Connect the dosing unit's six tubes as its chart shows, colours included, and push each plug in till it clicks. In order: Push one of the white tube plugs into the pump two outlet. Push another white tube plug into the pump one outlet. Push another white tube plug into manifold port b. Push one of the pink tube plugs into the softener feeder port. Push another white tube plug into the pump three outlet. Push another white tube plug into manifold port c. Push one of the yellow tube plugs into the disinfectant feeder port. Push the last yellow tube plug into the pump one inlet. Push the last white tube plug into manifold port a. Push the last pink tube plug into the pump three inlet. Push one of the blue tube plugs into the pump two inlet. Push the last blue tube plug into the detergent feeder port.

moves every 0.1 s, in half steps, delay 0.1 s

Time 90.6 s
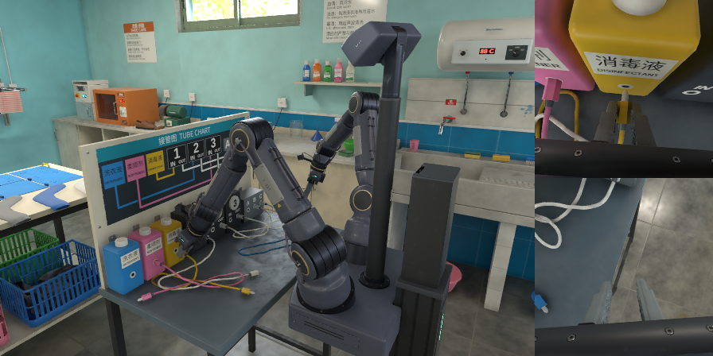C518 R539645642465593506517500599030e583539583 L422659539453583530554500584017e486548491

L469498520e465518486
L469498518
L469498518
hold
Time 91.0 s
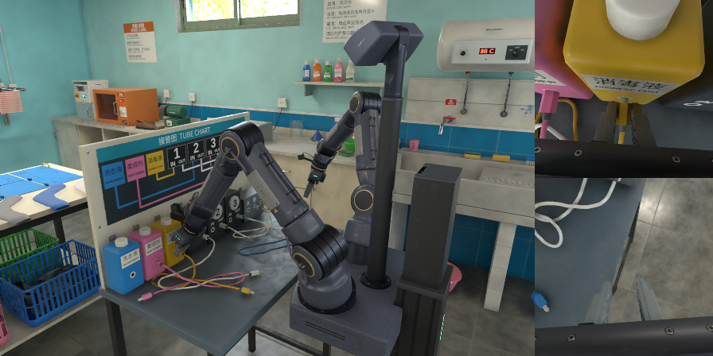C518 R539645641465593507517500599030e583539584 L419659540454584528553501585017e480551486

hold
L484498509
L490498505
L496498500
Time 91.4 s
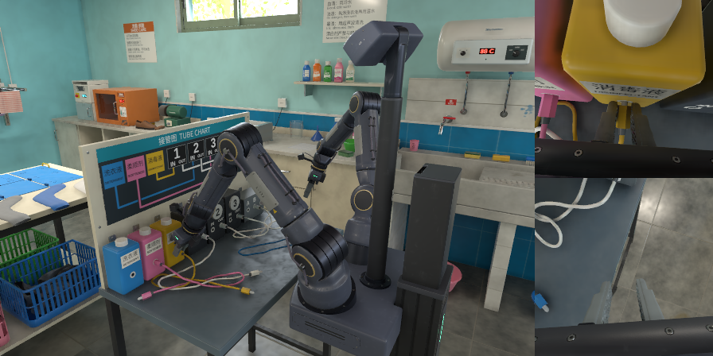C518 R539645642465593507517500599030e583539584 L419659541454584529554500584016e479551486

L501498498
L501498498
hold
hold
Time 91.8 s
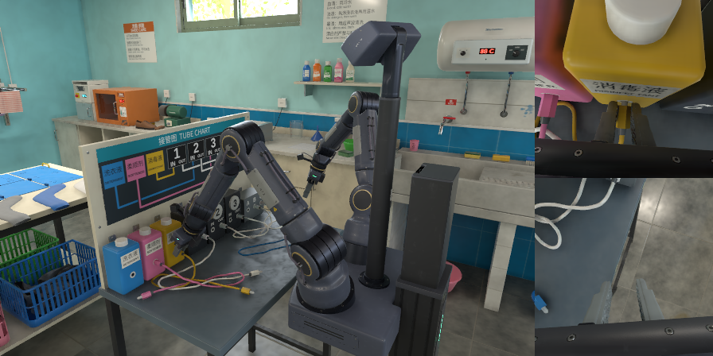C518 R538645642465594506517500598030e583539584 L419659541453583530554500584016e481550488

hold
hold
hold
L501498498500500500500
L501500498500500500510
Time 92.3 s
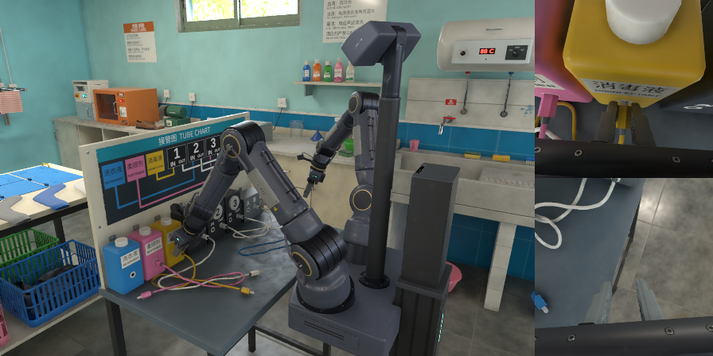C518 R539645642465594506517500599030e583539584 L419659541453583530554500584016e482550489

L501500498500500500508
hold
hold
hold
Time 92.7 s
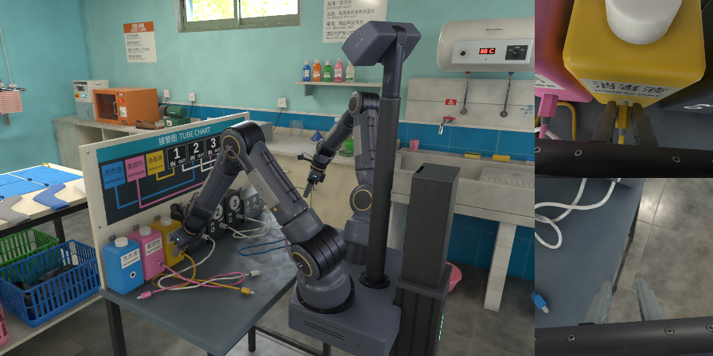C518 R539645642465593506517500599030e583539584 L419660541453583530554500584024e481550488

hold
hold
L503498497497500497500
L504496495495500492500
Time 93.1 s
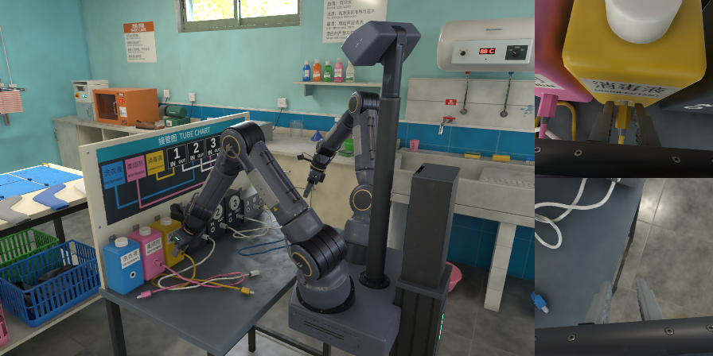C518 R539645642465593506517500599030e583539583 L419660541453583529554500584024e482550488

L505494491491500486500
L510494491488500480500
L512494492490502481500
L508494495494502487500
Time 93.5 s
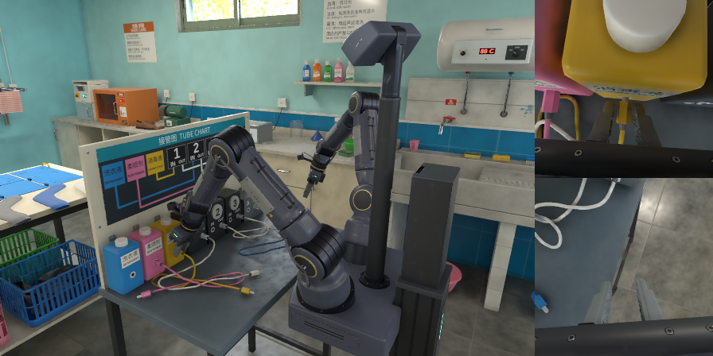C518 R539645642465593506517500599030e583539584 L420659540463590523554500584024e475552480

L506496496
hold
hold
L501498498500500500476
hold
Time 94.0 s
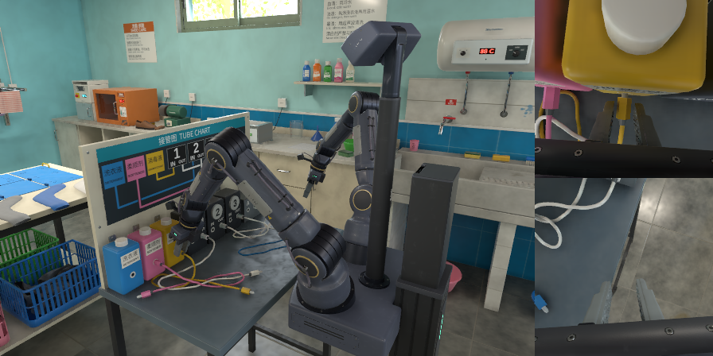C518 R539645642465593506517500599030e583539584 L421658539467592522554500584024e473553477

hold
hold
hold
hold
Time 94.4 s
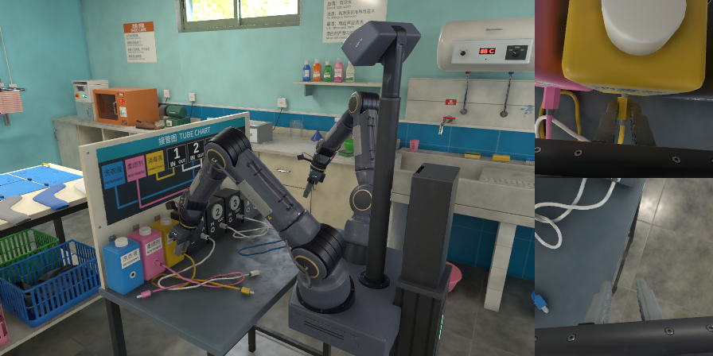C518 R539645642465593506517500599030e583539583 L421658539467592522554500584016e473553477

hold
hold
L498500499
L496500500
L490500505498500499500
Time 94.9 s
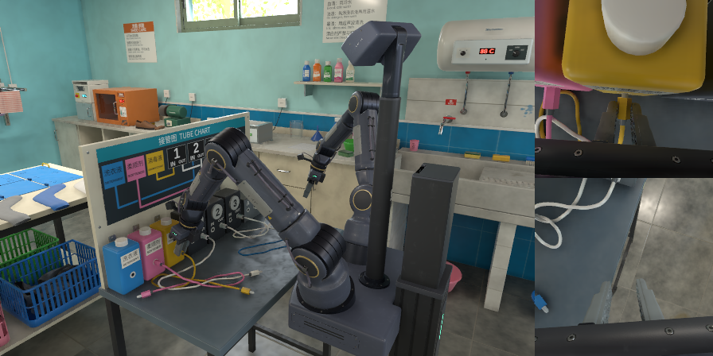C518 R539645642465593506517500599030e583539583 L421658539467592522554500584016e473553477

L483500511
L475500514500500500500
L472498517502502501500
L470498516
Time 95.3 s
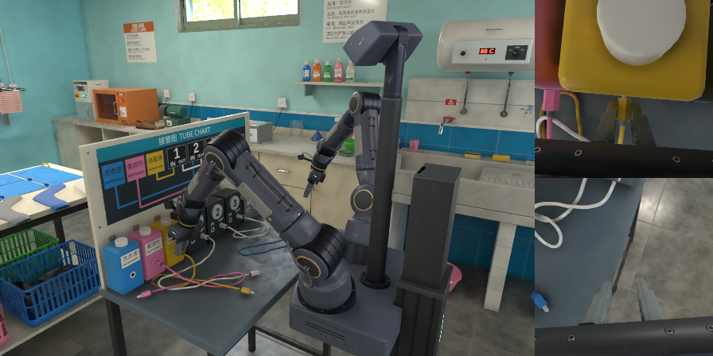C518 R539645642465593507517500599030e583539584 L420658540470593519555501584016e472555477

L473500515
hold
L480500512
L486500508
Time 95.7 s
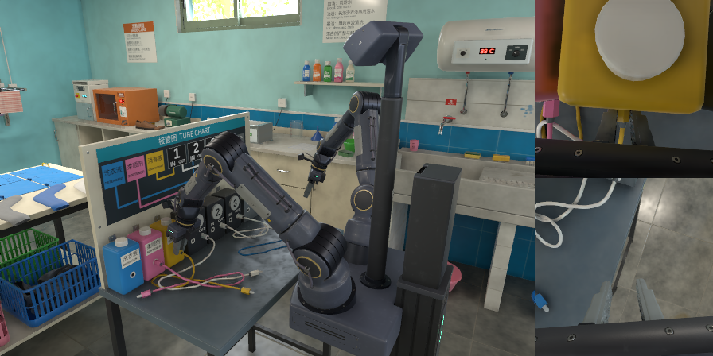C518 R539645642465593507517500599030e583539584 L419658540471594519555500583015e470556477

L492500503
L500500500
L506500496503500503500
hold
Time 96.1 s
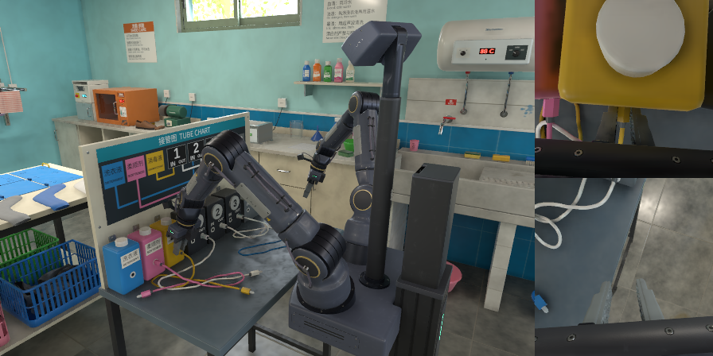C518 R539645642465594506517500598030e583539584 L419658540469593520555500583015e471555477

hold
L506498496
hold
hold
R497498490500496500500 L506498496500500500512
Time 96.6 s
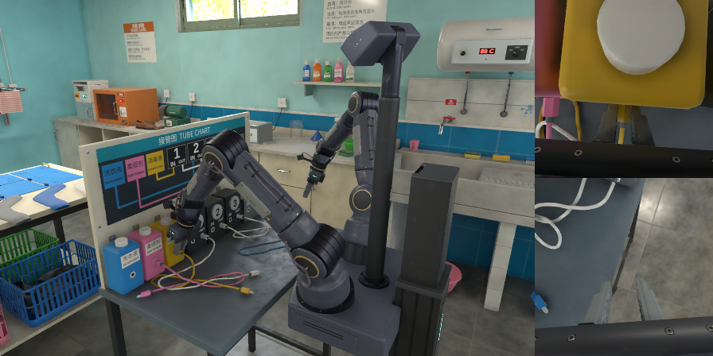C518 R538645642465594506517500599030e583539583 L419658540468593521555500584015e472554477

R492498477500490500500
R476498450500472500500 L509490493
R462500421499456502500 L513476490
R450500392499440502500 L521448485
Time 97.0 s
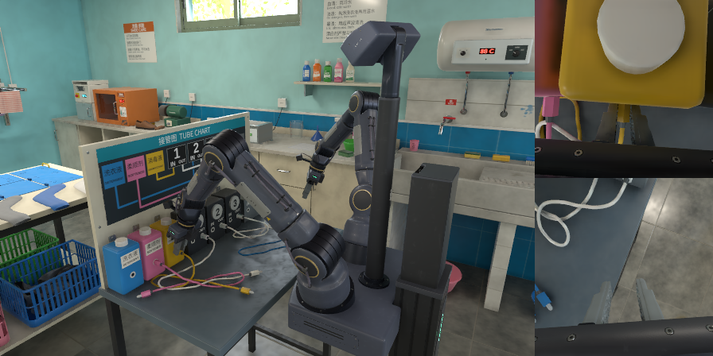C518 R536645638465594503509500600030e584539582 L419658540468593521555500584015e472554477

R446500380499432502500 L523432479500502500504
R439500371499428502500 L518442464500504500500
R439500371499428504500e481498493 L510464442501508498500
R440500372499426504500 L503482409499512497500
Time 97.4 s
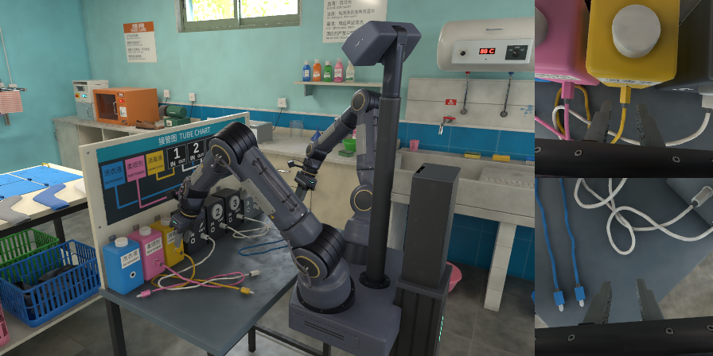C518 R525646614466593487464500593030e585537580 L424647536468593521556500583031e478548470

R444500373497428501500 L499494386499516497500
R446502374497428501500 L499498371498520499500
R445500376497428501500 L499500364498520499500
R445500378497428503500 L499498364500520500500
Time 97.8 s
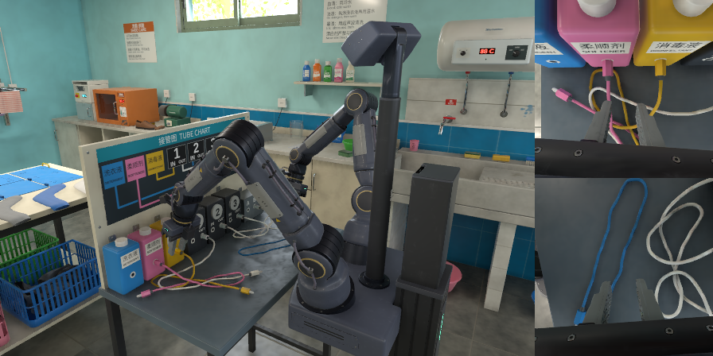C518 R513646588476593470422500562030e578538580 L424645514472593524565500576031e482545452

R445500376497428501500 L498500362499520497500
R447502376497430501500 L498500362499522497500
R447500383497430501500e410518482 L499500369498522499500
R447500383497430501500 L500498380498518499500
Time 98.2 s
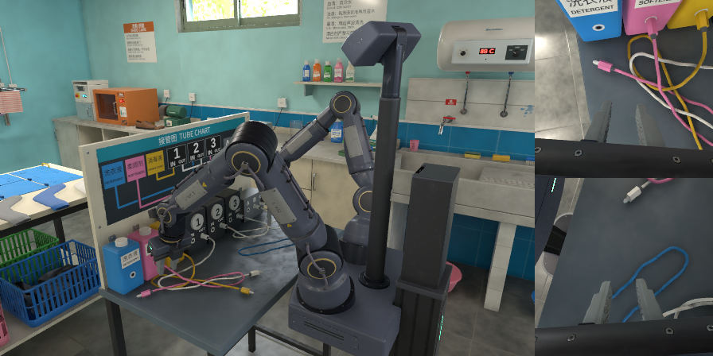C518 R502646562494592461401500515030e563540580 L423645486477593527575499566031e490543437

R446500378496428500500 L500498395498516499500
R448502381496428500500 L500498429498512499500
R448502385497428501500 L503500465
R447502387498430499500 L502498488
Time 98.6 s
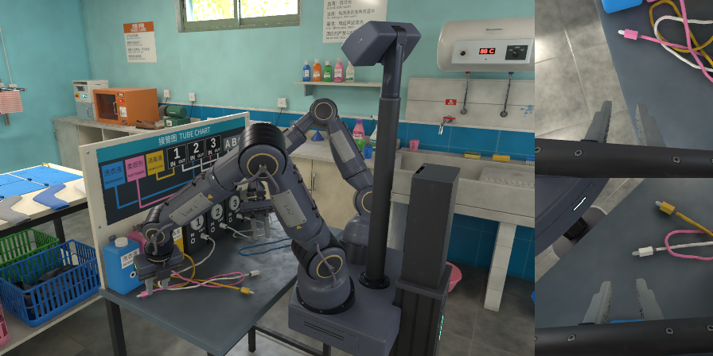C518 R491647538515591461407500464030e543546574 L423645465480594529582500557031e495543431

R448502390498432499500e404556426
R448504390498432499500e409562415 L503498499
R451508395498434499500e417570410
R461522418498448499500
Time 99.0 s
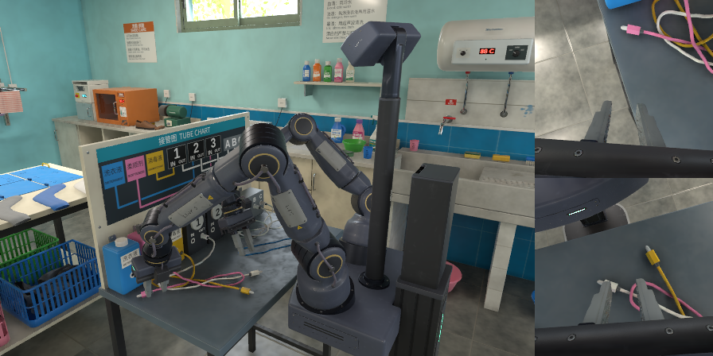C518 R478648512535590475441501420030e519561554 L423645463480594529582500557031e496543431

R473534442498462499500
R487530473499482502500
R495518490499494502500
R501508498
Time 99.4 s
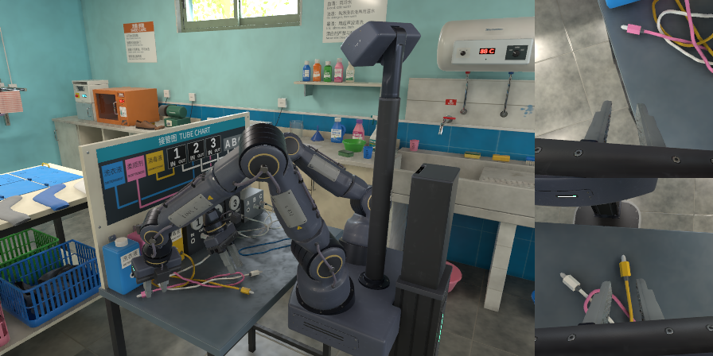C518 R473653501541590483461501408030e512569546 L423645463480594529582500557031e496543431

R502502501
hold
hold
hold
hold
